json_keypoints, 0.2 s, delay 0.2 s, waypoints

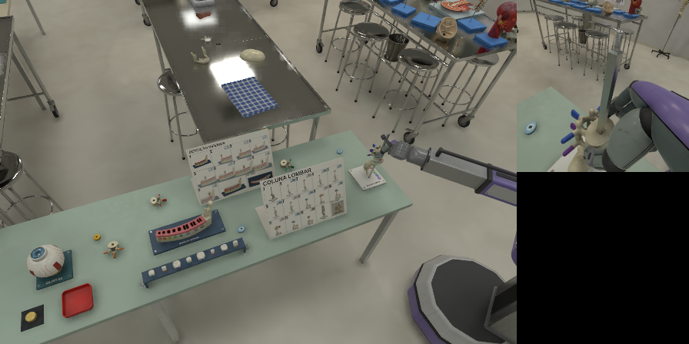R 809 16 224, 50 -10 -86, -21 -98 -1, 21, tips 15 16 122, 16 72 123, 7 32 70, -8 29 64, -17 31 56. Base. Camera 664 1315 1390, 36 -54 -76, -81 -59 3
{"arm": {"points": [749.1, 27.4, 327.7, 812.7, 35.6, 224.2, 804.3, -4.1, 223.9], "thumb": [15.3, 16.5, 122.3], "index": [15.6, 71.9, 122.8], "middle": [7.0, 32.2, 69.7], "ring": [-7.6, 29.0, 63.7], "little": [-16.9, 31.3, 56.1]}, "base": [0.0, 0.0, 0.000]}

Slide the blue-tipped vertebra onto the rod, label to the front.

{"arm": {"points": [749.1, 29.5, 328.2, 812.4, 38.4, 224.4, 802.8, -3.8, 224.0], "thumb": [15.2, 15.6, 122.3], "index": [15.3, 73.4, 122.8], "middle": [6.9, 31.6, 70.2], "ring": [-7.8, 29.0, 63.8], "little": [-16.4, 30.4, 57.6]}, "base": [0.5, -0.4, 0.001]}
